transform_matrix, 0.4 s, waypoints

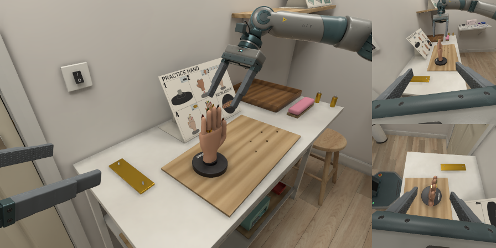R 633 -270 264, 9 57 -82, 99 -16 0, 97. L 609 211 311, 18 -92 -36, -98 -19 0, 128. Base. Camera 257 271 555, 61 -61 -51, -72 -70 -3
right matrix: 0.129 0.988 0.089 0.633 0.808 -0.157 0.569 -0.270 0.576 -0.001 -0.818 0.264; gripper: 0.097
left matrix: 0.072 -0.981 0.179 0.609 -0.351 -0.193 -0.916 0.211 0.934 0.003 -0.358 0.311; gripper: 0.128
base: 0.000 0.000 0.000

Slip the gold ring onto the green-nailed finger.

right matrix: 0.129 0.988 0.087 0.626 0.808 -0.156 0.568 -0.311 0.574 -0.003 -0.819 0.325; gripper: 0.100
left matrix: 0.072 -0.981 0.179 0.609 -0.350 -0.193 -0.917 0.211 0.934 0.003 -0.358 0.311
